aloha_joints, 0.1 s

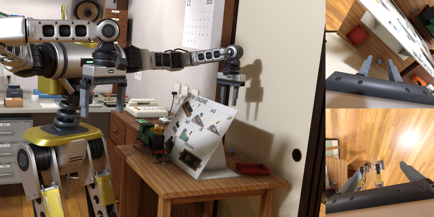R joints 115 49 -99 108 -72 94 56, 410 -200 318, 0 0 -100, 3 -100 0, 110. L joints 106 100 -93 94 -91 103 -91, 299 565 263, 0 -1 -100, -100 -8 0, 42. Torso joints 411. Base. Camera 1243 -886 537, -66 73 -19, 73 68 7
[1.851, 1.737, -1.616, 1.638, -1.592, 1.806, -1.594, 0.38, 2.002, 0.854, -1.735, 1.882, -1.254, 1.643, 0.986, 1.00, 0.411, 0.000, 0.000, 0.000]

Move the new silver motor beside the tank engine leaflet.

[1.789, 1.773, -1.702, 1.573, -1.614, 1.653, -1.613, 0.38, 2.002, 0.853, -1.734, 1.881, -1.255, 1.643, 0.986, 1.00, 0.410, 0.000, 0.000, 0.000]
